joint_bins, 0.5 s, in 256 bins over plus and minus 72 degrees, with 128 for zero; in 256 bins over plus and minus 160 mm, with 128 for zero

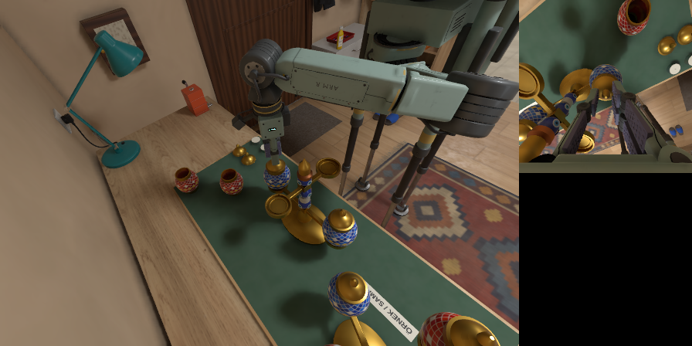R joints -52 108 73 110 67 99 -30, 655 -50 215, 0 0 -100, -54 -84 0, 22. Torso joints 612. Base. Camera 926 312 664, -34 -57 -75, -76 63 -14

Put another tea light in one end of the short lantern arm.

128 128 128 128 128 128 128 108 128 128 128 128
